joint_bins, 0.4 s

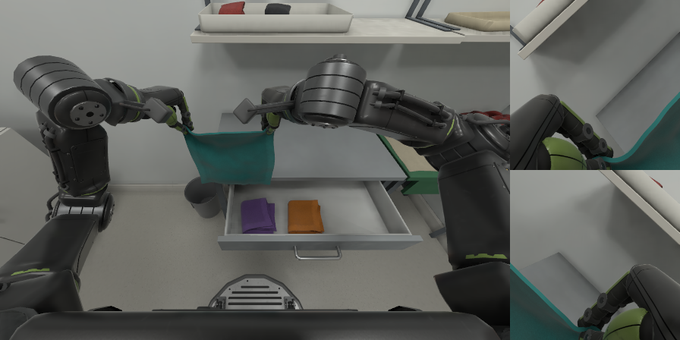R joints 89 31 -66 127 49 -95 70, 453 -29 1026, 30 8 -95, 91 26 32, 0, tips 15 37 125, 24 49 125, 8 51 127, -10 43 56, -22 42 51. L joints 54 31 -16 132 46 -110 31, 456 177 1024, 30 -9 -95, -91 27 -31, 0, tips 15 -38 126, 25 -48 125, 7 -51 126, -10 -43 56, -22 -41 51. Torso joints 315. Base. Head 0 50. Camera 99 5 1279, 64 0 -77, 0 -100 0

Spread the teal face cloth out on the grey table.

128 127 128 128 128 128 128 0 128 128 128 128 128 128 128 128 128 128 128 128 128 128 128 127 129 129 128 129 128 128 0 128 128 128 128 128 128 128 128 128 128 128 128 128 128 128 128 128 137 128 128 128
